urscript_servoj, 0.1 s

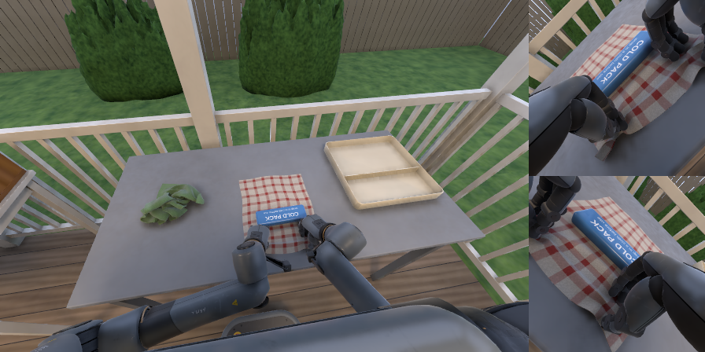R joints -28 27 -26 127 1 -55 20, 375 -196 816, -1 1 -100, 98 21 -1, 28, tips 16 15 124, 25 60 124, 6 60 124, -14 63 121. L joints 13 28 -75 113 -15 -75 73, 364 -39 819, 0 -2 -100, -98 21 0, 0, tips 12 -48 121, 23 -43 122, 6 -54 127, -13 -48 121. Torso joints 726. Base. Head -8 50. Camera 124 -10 1477, 64 -9 -76, -14 -99 0
servoj([-0.4916, 0.4777, -0.4528, 2.2235, 0.0088, -0.9590, 0.3430]) # right
rq_move(181) # right
set_thumb([0.016, 0.015, 0.124]) # right
set_index([0.025, 0.060, 0.124]) # right
set_middle([0.006, 0.060, 0.124]) # right
set_ring([-0.014, 0.063, 0.121]) # right
servoj([0.2340, 0.4824, -1.3147, 1.9806, -0.2691, -1.3122, 1.2744]) # left
rq_move(255) # left
set_thumb([0.012, -0.048, 0.121]) # left
set_index([0.023, -0.043, 0.122]) # left
set_middle([0.006, -0.054, 0.127]) # left
set_ring([-0.013, -0.048, 0.121]) # left
set_torso([0.726])
set_base([0.000, 0.000, 0.0000])
set_head([-0.1410, 0.8726])

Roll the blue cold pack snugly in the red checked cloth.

servoj([-0.4806, 0.4721, -0.4547, 2.1942, 0.0096, -0.9490, 0.3424]) # right
rq_move(199) # right
set_thumb([0.017, 0.019, 0.124]) # right
set_index([0.025, 0.057, 0.125]) # right
set_middle([0.006, 0.056, 0.125]) # right
set_ring([-0.014, 0.059, 0.121]) # right
servoj([0.2363, 0.4802, -1.3127, 1.9746, -0.2627, -1.3113, 1.2728]) # left
set_thumb([0.022, -0.081, 0.101]) # left
set_index([0.022, -0.024, 0.111]) # left
set_middle([0.006, -0.038, 0.118]) # left
set_base([0.000, 0.000, 0.0002])
